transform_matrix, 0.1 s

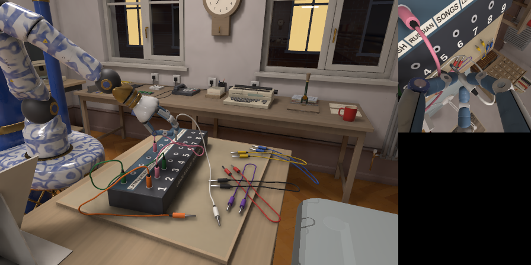R 503 176 171, 56 52 -64, 42 49 76, 16, tips 0 -21 147, 13 5 146, -12 6 146. Base. Camera 983 -508 478, -45 81 -36, 87 49 1
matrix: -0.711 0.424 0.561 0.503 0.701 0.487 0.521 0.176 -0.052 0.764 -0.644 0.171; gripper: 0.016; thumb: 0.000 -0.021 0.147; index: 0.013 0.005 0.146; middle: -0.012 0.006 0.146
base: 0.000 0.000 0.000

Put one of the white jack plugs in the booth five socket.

matrix: -0.712 0.430 0.555 0.504 0.701 0.478 0.529 0.175 -0.038 0.766 -0.642 0.146; gripper: 0.001; index: 0.004 0.005 0.143; middle: -0.004 0.005 0.142
